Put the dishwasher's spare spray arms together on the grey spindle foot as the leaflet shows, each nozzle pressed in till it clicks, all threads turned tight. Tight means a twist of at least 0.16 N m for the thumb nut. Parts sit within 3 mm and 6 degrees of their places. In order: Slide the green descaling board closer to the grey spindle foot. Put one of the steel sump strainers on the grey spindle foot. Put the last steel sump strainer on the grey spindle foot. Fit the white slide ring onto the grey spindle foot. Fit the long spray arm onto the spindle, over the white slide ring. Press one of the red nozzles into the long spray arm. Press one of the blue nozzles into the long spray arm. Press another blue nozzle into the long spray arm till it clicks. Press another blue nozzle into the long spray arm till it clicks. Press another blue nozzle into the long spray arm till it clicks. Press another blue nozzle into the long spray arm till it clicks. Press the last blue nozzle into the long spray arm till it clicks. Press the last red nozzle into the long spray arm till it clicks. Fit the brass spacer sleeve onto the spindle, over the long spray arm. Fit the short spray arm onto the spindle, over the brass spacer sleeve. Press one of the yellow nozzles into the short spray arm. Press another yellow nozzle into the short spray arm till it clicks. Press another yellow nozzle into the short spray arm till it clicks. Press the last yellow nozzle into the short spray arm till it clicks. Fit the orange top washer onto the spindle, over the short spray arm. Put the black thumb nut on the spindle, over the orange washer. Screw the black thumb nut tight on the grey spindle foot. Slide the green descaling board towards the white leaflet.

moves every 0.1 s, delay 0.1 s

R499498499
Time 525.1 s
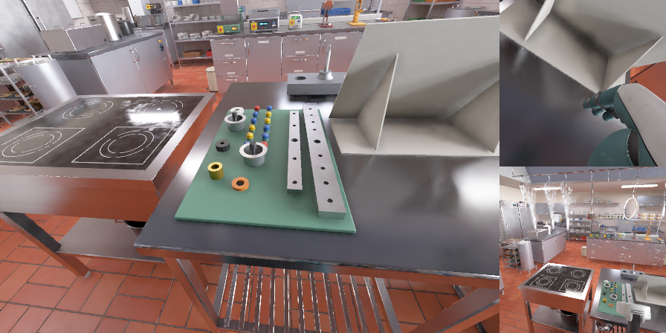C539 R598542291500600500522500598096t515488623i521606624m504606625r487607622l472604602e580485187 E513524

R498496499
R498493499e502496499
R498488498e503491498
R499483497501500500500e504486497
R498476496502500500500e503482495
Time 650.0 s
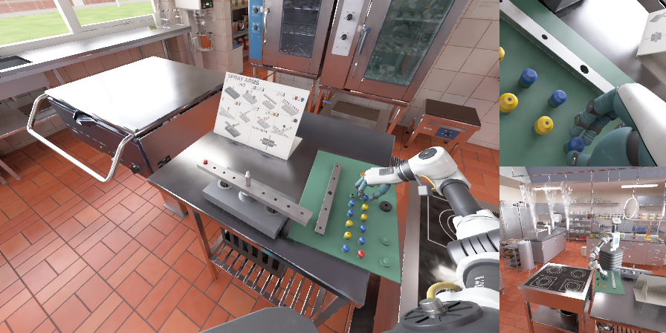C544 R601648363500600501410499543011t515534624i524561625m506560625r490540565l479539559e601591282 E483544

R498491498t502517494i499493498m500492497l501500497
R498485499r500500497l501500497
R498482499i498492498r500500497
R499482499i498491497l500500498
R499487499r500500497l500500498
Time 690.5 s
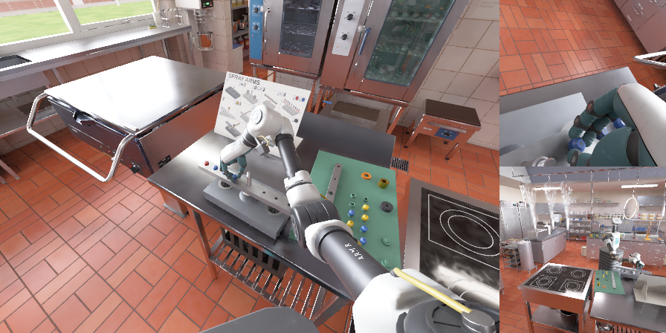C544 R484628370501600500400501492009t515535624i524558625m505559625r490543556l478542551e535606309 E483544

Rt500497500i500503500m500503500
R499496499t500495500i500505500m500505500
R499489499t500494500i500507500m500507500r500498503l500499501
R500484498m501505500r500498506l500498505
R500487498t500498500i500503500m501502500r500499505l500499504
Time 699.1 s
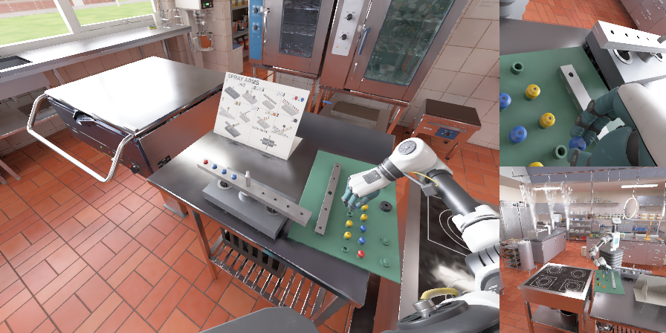C544 R582635347500600500401500487009t515536624i524560625m506560625r490540560l479540554e606586277 E483544

R499466499r500501497l500500498
R499481499
hold
R499498499r500501498l500501499
hold
hold
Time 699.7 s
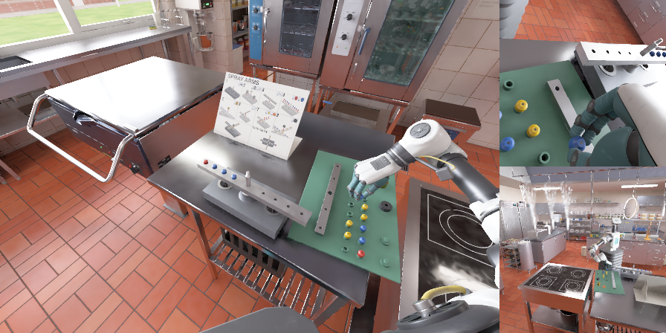C544 R582626347500600500401500487009t515536624i524560625m506560625r490541557l479540552e608581277 E483544

Rr499501499l500501499
hold
B498499507
B495498520
B492496535
B489494548
B487493559
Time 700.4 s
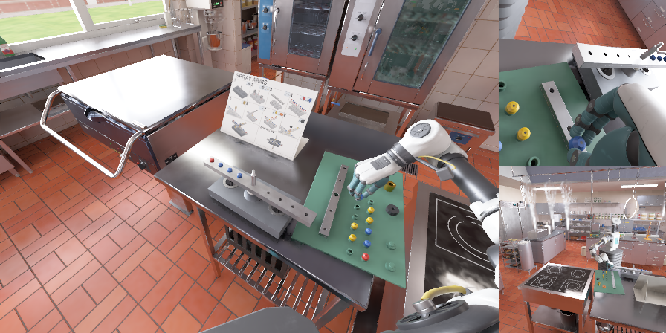C544 R582626347500600500401500487009t515536624i524560625m506560625r490542556l478542551e608581279 E483544

B485492567
B484491572
B483491575
B484491575
B484492572
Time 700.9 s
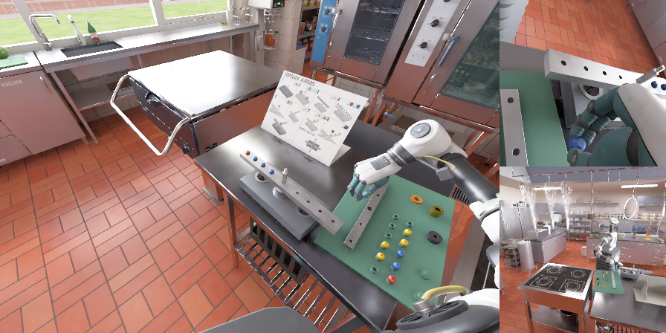C544 R582626347500600500401500487009t515536624i524560625m506560625r490542556l478542551e607581280 E483544

B486492565
B488493555
B490495543
B493497529
B497499515
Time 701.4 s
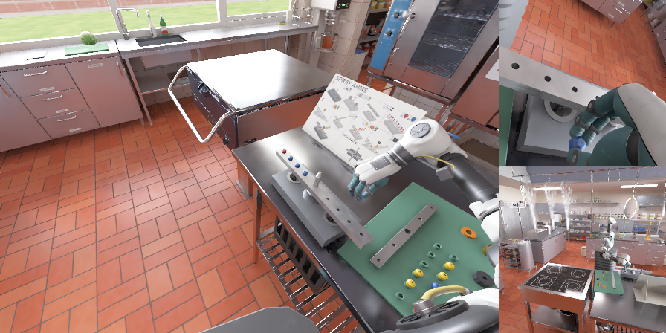C544 R582626347500600500401500487009t515536624i524560625m506560625r490542556l478542551e608581278 E483544

hold
hold
hold
hold
hold
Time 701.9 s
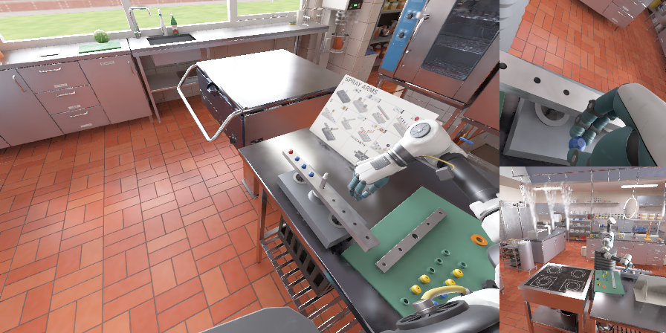C544 R582626347500600500401500487009t515536624i524560625m506560625r490542556l478542551e608581277 E483544

hold
hold
R488491498500496500500
R475485497500492500500
R462484497500487500500
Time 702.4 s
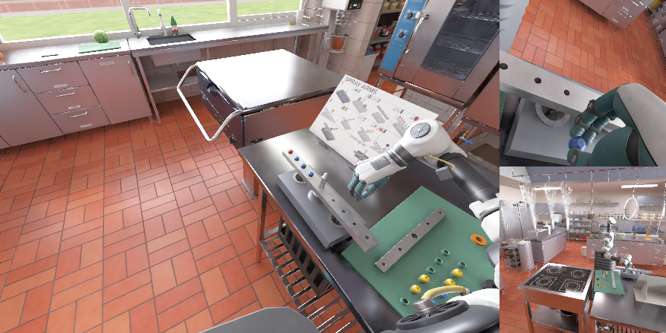C544 R579624346500600500401500484009t515536624i524560625m506560625r490542556l478542551e607583279 E483544

R456490497500485500500
R462500498500487500500
R475508498500492500500
R488507498500496500500
R496502498
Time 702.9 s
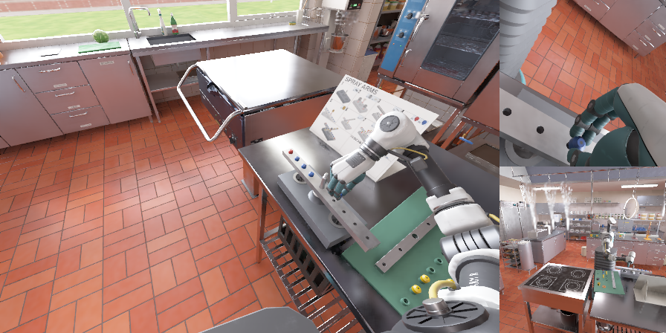C544 R564623345500600501406500465009t515536624i524560625m506560625r490542556l478542551e599593284 E483544

hold
hold
hold
hold
hold
hold
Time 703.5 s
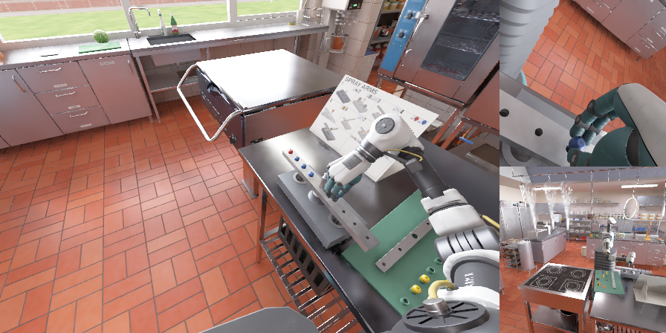C544 R563624345500600501407500464009t515536624i524560625m506560625r490542556l478542551e598594285 E483544

R499498500
hold
hold
Rt503521492i498488496m499488495r500501500
hold
R499501499497500500500
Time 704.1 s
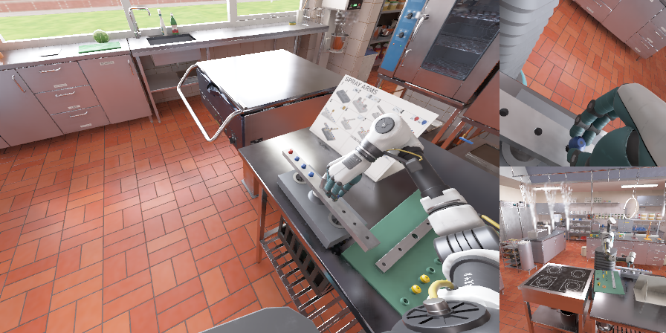C544 R563624345500600500407500464009t516535624i524560625m506559625r490543556l478542551e598594285 E483544

R499505499493500500500
R499507500493500499500
R499506500496500499500
R499503500
R498501502
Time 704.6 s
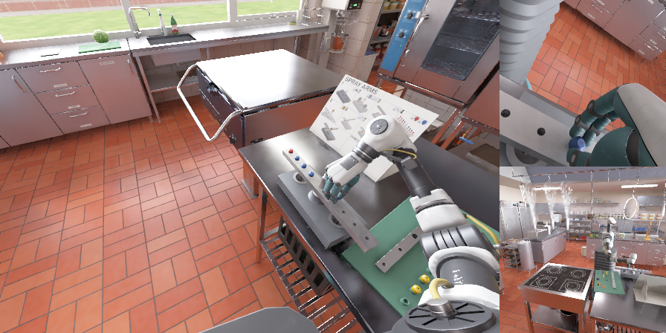C544 R563627345500600492407497464009t516535624i524560625m506559625r490543556l478542551e594597288 E483544

R498501502501500501500
R498502501504500502500
R500504498507500502500
R501506497509500503500
R501505496508500503500t500519493i498489496m500491495
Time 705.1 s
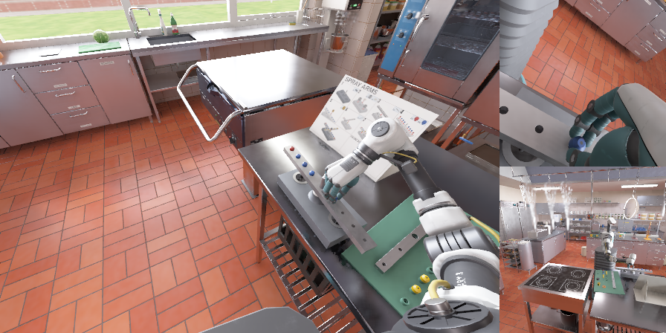C544 R563628346498600498407497464008t517535624i524559625m505559625r490543556l478542551e595596286 E483544

R500504497505500502500t500521492m500490495
hold
hold
R499505500
R499507500
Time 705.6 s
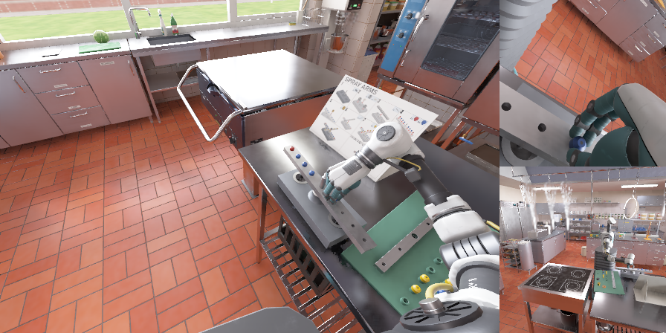C544 R563628346495600505407497464008t516535624i524559625m506559625r490543556l478542551e599594282 E483544

R499510500
R499512500
Rt502523491i498490496
R499511500
R499506500
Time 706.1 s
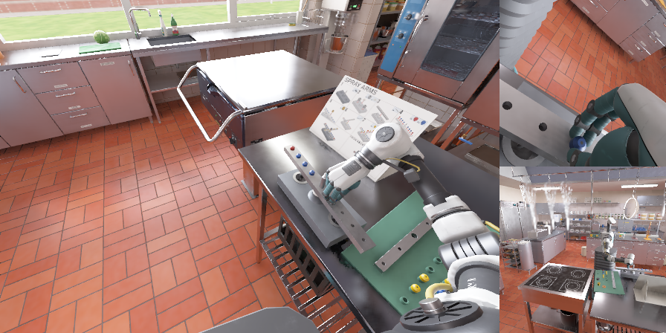C544 R563629347495600505407497464008t516536624i524559625m506559625r490543556l478542551e599595283 E483544

R499501500498500500500
R499498501495500499500
R498496501493500497500t501517494i498492497m500492497
Rt500506498i499497499m500497499
R498497500498500499500t500499500i500501500m500501500
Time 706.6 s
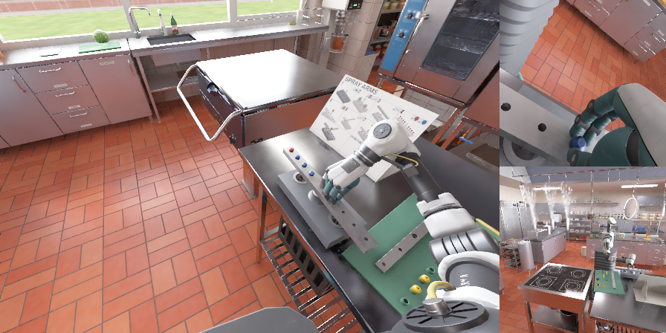C544 R562628346498600498407497464009t516536624i524560625m506560625r490543556l478542551e596596285 E483544

Rt500497500i500503500m500503500
R499497498t500495500i500505500m500505500
R499490498501500499500t500492500i500506500m500506500r500498504l500498504
R499484498502500498500t499493500i500503500m501505500r500499504l500499503
R499486499502500498500t499496500m501502500r500498507l501498506
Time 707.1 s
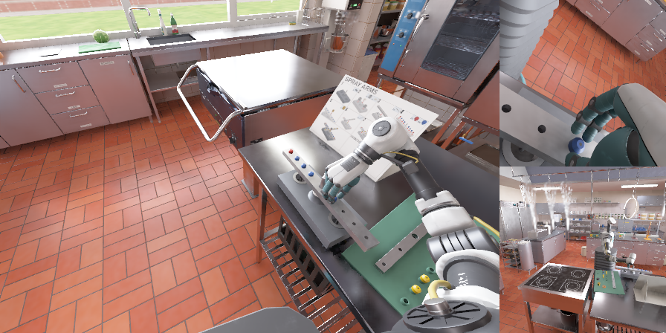C544 R562625346499600499407499464024t516528624i524567625m506566625r490541559l478540554e596595286 E483544

Rt499500500
Rt500501500r500500503l500500503
Rr500500502l500500502
Rr500500502l500500502
R493498497
R483497494r500500502
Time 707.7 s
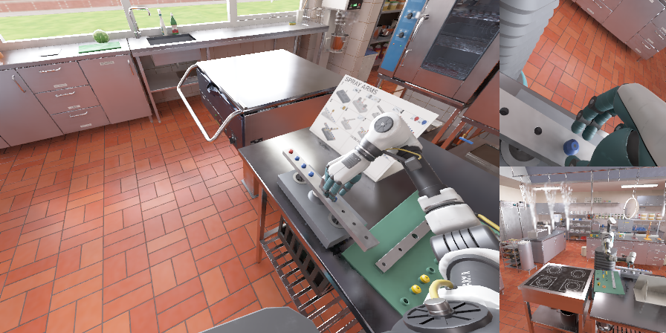C544 R562624346500600500407500464024t515527624i524566625m506567625r490541565l478539559e597594286 E483544

R481498493501500500500
R488501496
R496504498
R500505498
R501507498
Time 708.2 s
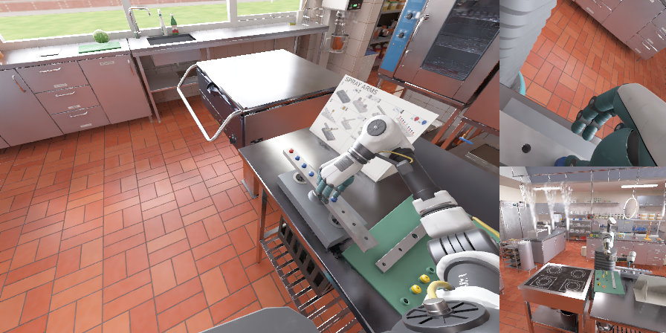C544 R557625344500600500407500464024t516527624i524566625m506567625r490541566l478539559e596596285 E483544

R501512499
R500513500
Rt500498501
R499507501
R500501501t501497502
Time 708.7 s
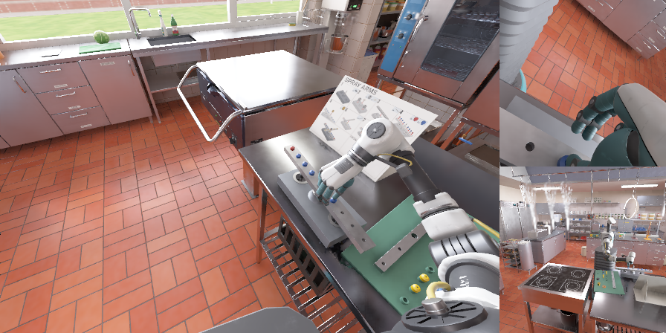C544 R558626344501600501407501464022t514529623i524566625m506567625r490541566l478539559e597596285 E483544

R499497501
R499495501
R500490502t501497501
R504482502t500497501
R508478503t500499500
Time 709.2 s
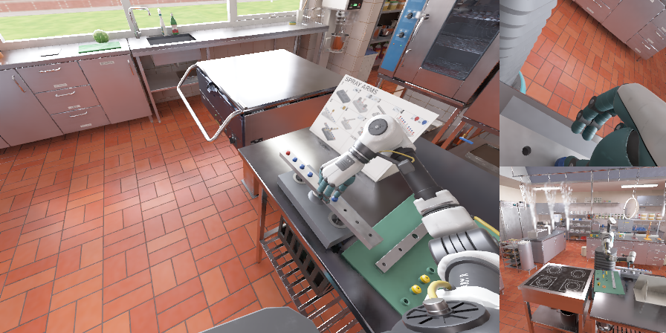C544 R558622345500600500407500464025t515526625i524566625m506567625r490541566l478539559e596595286 E483544

R511479504t500501499
R510486503
R505493501
hold
hold
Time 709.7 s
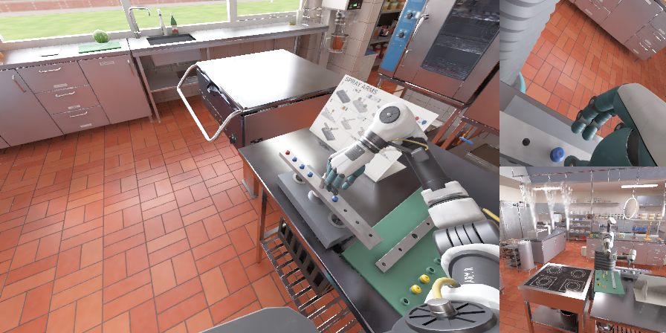C544 R562617346500600500407500464024t515527624i524566625m506567625r490541566l478539559e597592287 E483544

hold
B494498494
B485495484
B474492474
B464489465
B457487458
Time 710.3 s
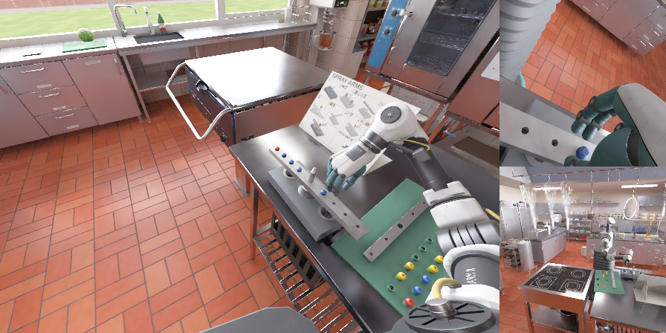C544 R563617345500600500407500464024t515527624i524566625m506567625r490541566l478539559e597591287 E483544

B454486454
B454486454
B455487455
B461488460
B469490468
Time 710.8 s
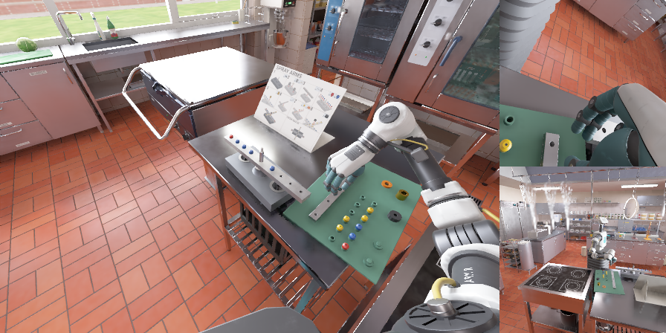C544 R562617346499600500407500464024t515527624i524566625m506567625r490541566l478539559e594592291 E483544

B479493479
B489497489
hold
hold
hold
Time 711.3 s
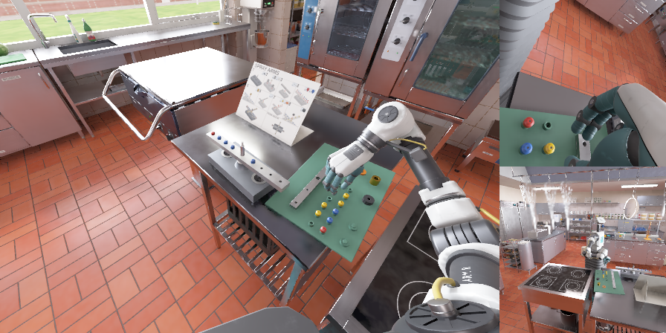C544 R562617347500600501407500464024t515527624i524566625m506567625r490541566l478539559e596592289 E483544

hold
R502498497
hold
hold
hold
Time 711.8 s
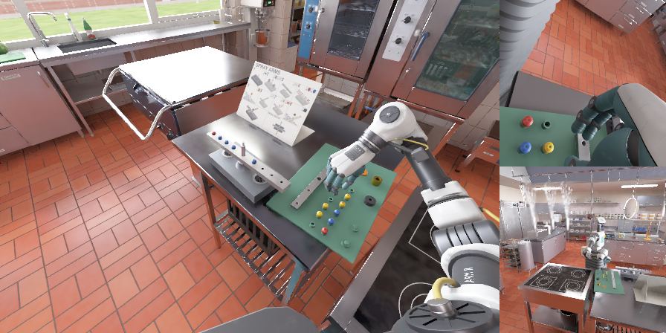C544 R562617346500600500407500464024t515527624i524566625m506567625r490541566l478539559e597592288 E483544

hold
hold
R505512500500504500500i500501500
R511526500500508500500
R516540501500511500500
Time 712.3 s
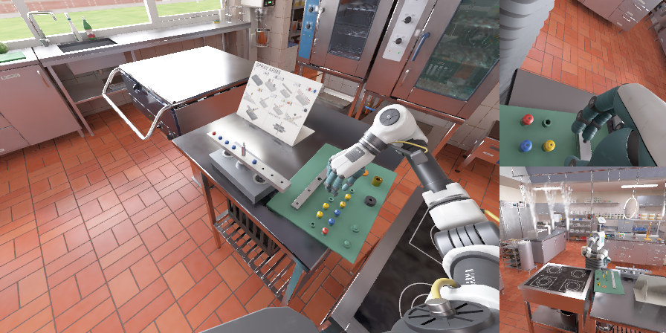C544 R565622346500600500405500469025t515527624i524567625m506567625r490541566l478539559e599592285 E483544

R517544501500512500500
R514541501500510500500
R509530501500507499500
R503516500
hold
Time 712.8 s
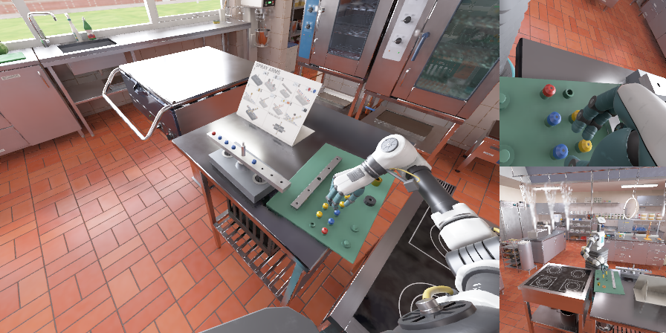C544 R571640347500600499401500483025t515527624i524567625m506567625r490541566l478539559e600595279 E483544

R499499499501500500500
hold
hold
R499505499500503500500
R498513499500505500500
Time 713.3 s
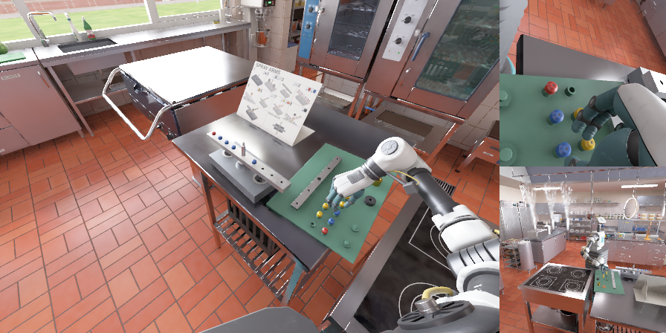C544 R571640347500600500401500484025t515527624i524567625m506567625r490541566l478539559e601595279 E483544

R498517499500504500500
R499516500t500505500i500495500m500495500
R499510500
Ri500495500m500495500
R499499499t500504500i500495500m500495500
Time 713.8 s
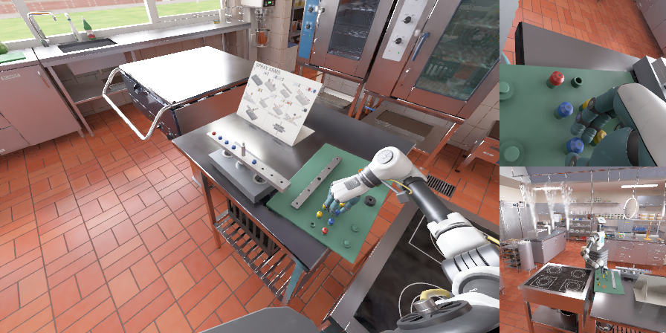C544 R570648347500600500401500488016t516531624i524562625m506562625r490541566l478539559e599598278 E483544

Rt499504500i500495500m500495500
Rt499504500i500495500m500495500
Rt500504499i499498499m500498499
Rt502513496i499495498m499495497r500500498l501500498
R499498499t503521492i498491496m499492495r500500497
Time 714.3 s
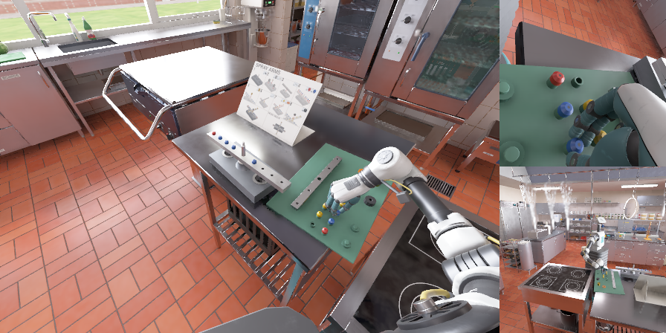C544 R571648347500600500401500488012t515532625i524559626m507559626r490541566l478539559e600598278 E483544

R499492499t503523491i498489496m499490495l501500497
R499486500i498488495m500489495r500500497
R499482500r500500497l501500498
R499482499l501500498
R499487499i497488496r500500497l500500498
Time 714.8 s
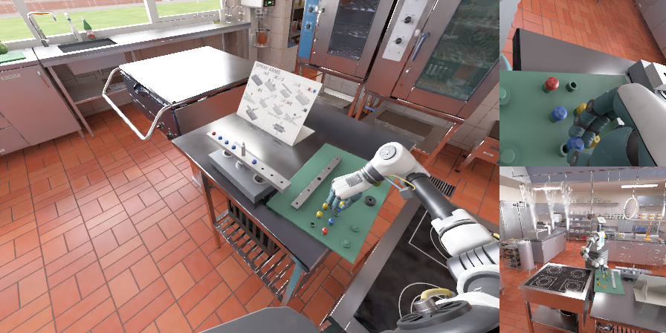C544 R571643347500600500401500488008t515535624i525559625m507558625r490540562l479539556e601596278 E483544

hold
Rr500501497l500500498
hold
hold
R493487502r500501498l500501499
R486475506
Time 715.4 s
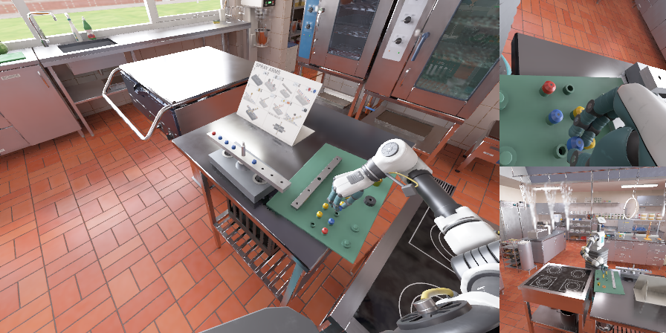C544 R570641347500600500401500488008t515535624i525559625m507558625r490541558l479539553e602594278 E483544

R474469514
R464472519r499501499l500501499
R456476523
R455480524
R454483524
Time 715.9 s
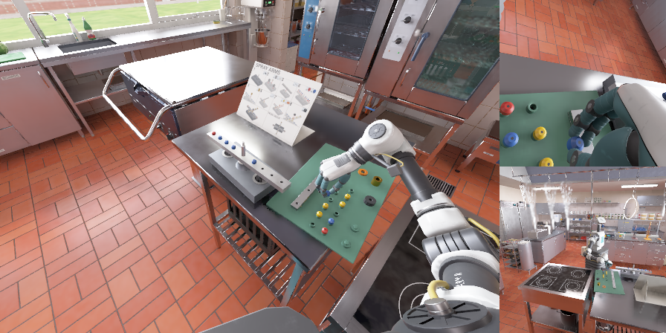C544 R555628356500600500401500488008t515535624i525559625m507558625r490542556l478541551e588600291 E483544

R454484524
R454486524
R454487524
R454490524
R453492524
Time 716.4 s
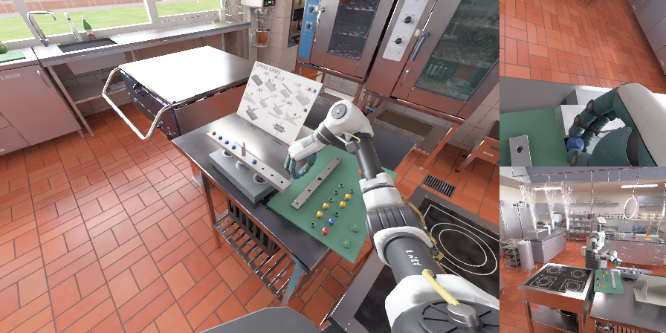C544 R534622368500600500401500488008t515535624i525559625m507558625r490542556l478541551e570601304 E483544

R453495524
R456498522
R466505516
R478510510
R489508504501501501500
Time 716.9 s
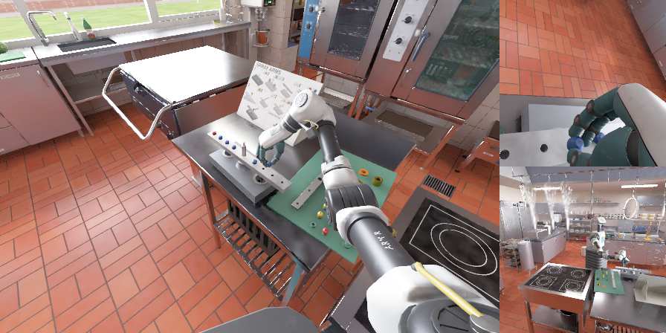C544 R512622380500600499401500488008t515535624i525559625m507558625r490542556l478541551e550596315 E483544

hold
hold
R500498499
Rt503521492i497487495l500501500
hold
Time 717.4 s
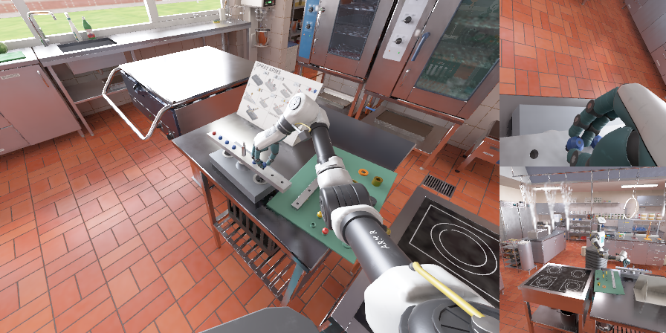C544 R510624381499600500401499489008t515535624i525559625m507558625r490542556l478541551e549596315 E483544

R499500499499500499500
R500503500496500499500
R500506500495500499500
R499508499
R498506499499500500500
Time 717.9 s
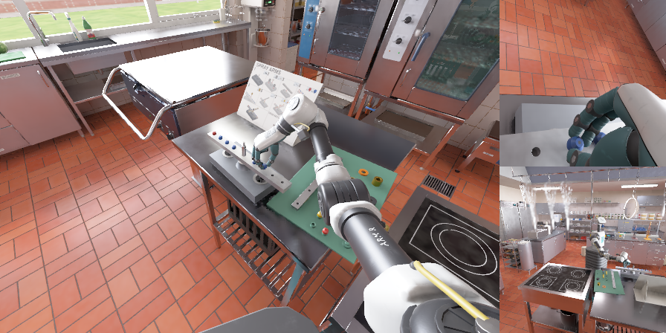C544 R510626381500600495401500489008t516535624i525559625m507558625r490543556l478542551e548594316 E483544

R497502501
R496500501501500501500
R498500500503500503500
R501503497506500505500
R502504496508500506500
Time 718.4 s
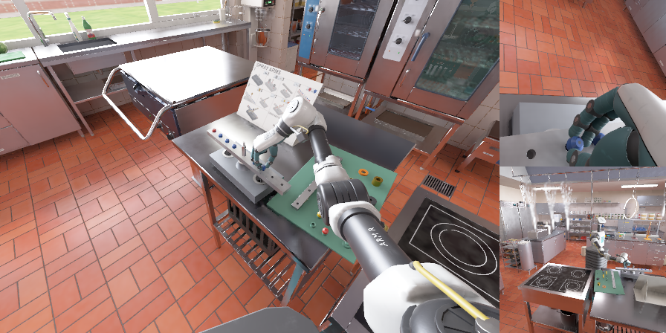C544 R509628382496600499401496488008t516535624i525559625m507558625r490543556l478542551e548596315 E483544

R501505496506500506500
R501503497503500503500
hold
hold
R499505499500500500500
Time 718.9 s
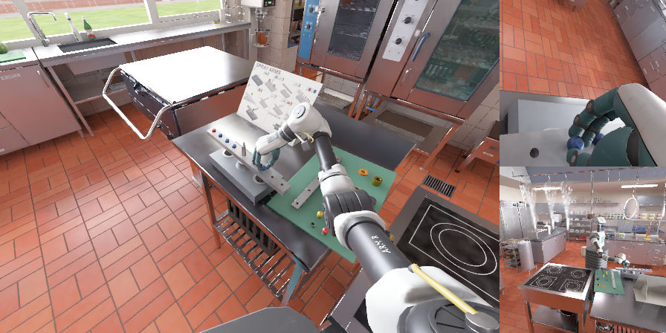C544 R509629382491600505401492488008t516535624i525559625m507558625r490543556l478542551e551599313 E483544

R499508499
R499510498
R499512499500500500500
hold
R499509499t502522492i497489496
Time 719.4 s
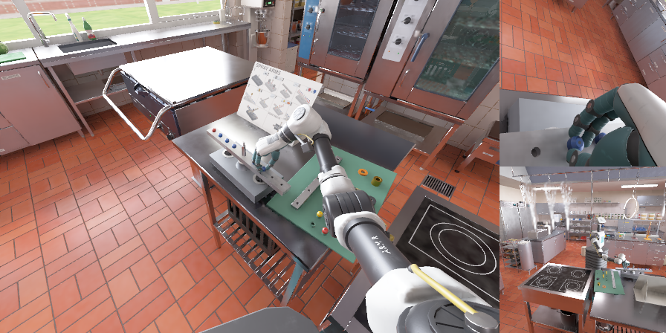C544 R509630383490599506401491488008t516535624i525559625m507557625r490543556l478542551e551600313 E483544

R499504499
R499498499498500499500
R499494500496500497500
R497491500494500495500t501516494i498491497m499492497
R497492500496500496500t500506498i499497499m500497499
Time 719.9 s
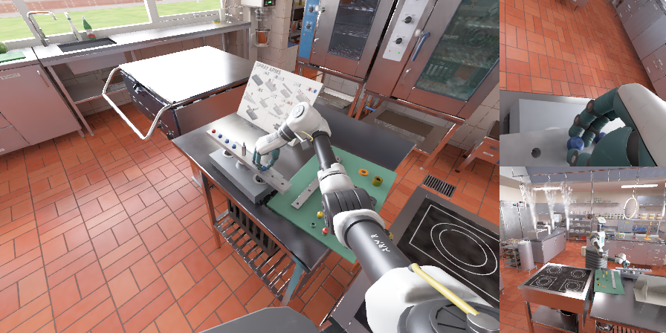C544 R509629382493600502401494488008t516535624i525559625m507558625r490543556l478542551e550598313 E483544

Rt500499500i500501500m500501500
R500497498t500497500i500503500m500503500
R500495498t500496500i500505500m500505500
R500489498501500498500t500494500i500506500m500508500r500499502l501498503
R499484498501500496500i499504500r500498506l500499503
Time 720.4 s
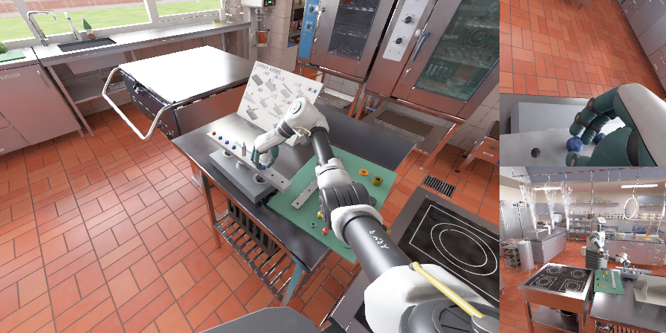C544 R509626382497600499401497488019t515530624i525565625m507563625r490542557l478542552e549596315 E483544

R498486498501500496500t500497500m500504500r500500505l500499504
Rm500501500r500499503
Rm500499500r500500502l501498504
R500499499r500500502
Rr500500502l501499503
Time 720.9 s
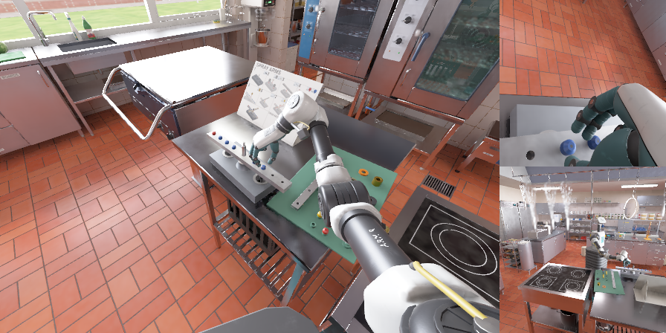C544 R509623382500600500401500488024t515527624i524567625m507566625r490541563l478539558e548595316 E483544

R494498498r500500502
R483497496r500500502
R480499495r500500502
R488503496
R497506497r500499501
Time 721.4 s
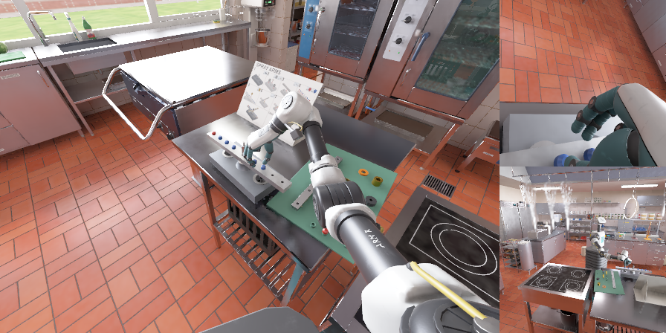C544 R504624381500600500401500488024t515527624i524567625m507566625r490541566l479539559e545596315 E483544

R501507498
R501505497
R499503497t499501500
R497504496
R495510496
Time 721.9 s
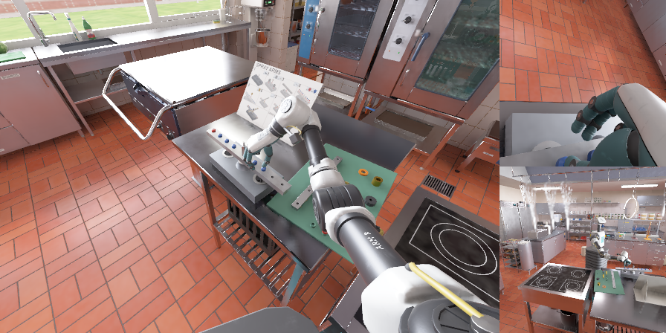C544 R504626381500600500401500488024t515527624i524567625m507566625r490540566l479539559e545597315 E483544

R496513497500500501500
hold
R499507498
R499501499t501503500
R498496499t502504501
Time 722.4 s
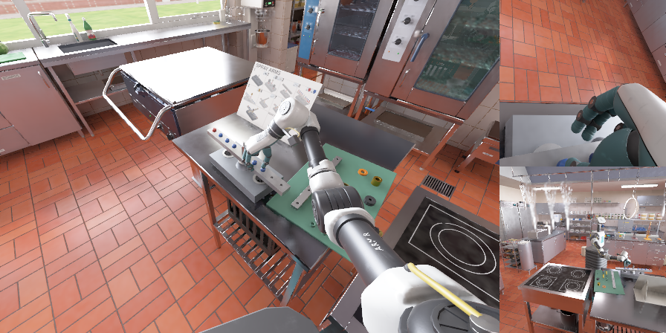C544 R503627381500600501401500488025t514526624i524567625m507566625r490540566l479539559e545598315 E483544

R497492500
R500487499t501503500
R504483499
R510483499
R513487500t499499500
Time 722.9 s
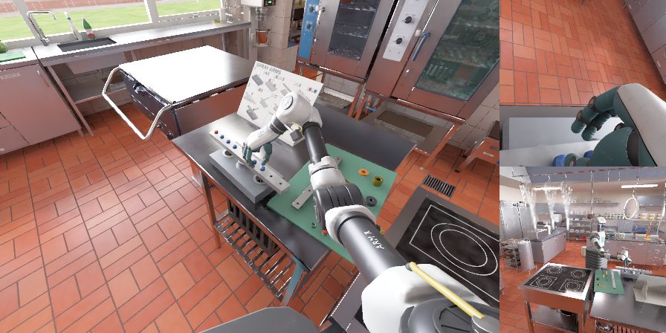C544 R505621380499600501401499488022t516529625i524567625m507566625r490540566l479539559e546596315 E483544

R512492500t499498500
hold
hold
hold
hold
